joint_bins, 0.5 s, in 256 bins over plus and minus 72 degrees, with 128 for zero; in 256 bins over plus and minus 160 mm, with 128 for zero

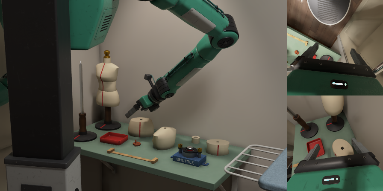R joints 58 37 -110 79 -13 3 -105, 603 -130 113, 39 65 -65, 87 -49 3, 110. L joints -17 4 -23 129 -4 -111 22, 297 134 199, 0 0 -100, 0 100 0, 110. Torso joints 900. Base. Camera -1189 -468 659, 95 16 -25, 17 -99 1

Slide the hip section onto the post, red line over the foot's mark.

124 129 134 110 124 157 121 255 128 128 128 128 128 128 128 255 128 128 128 128
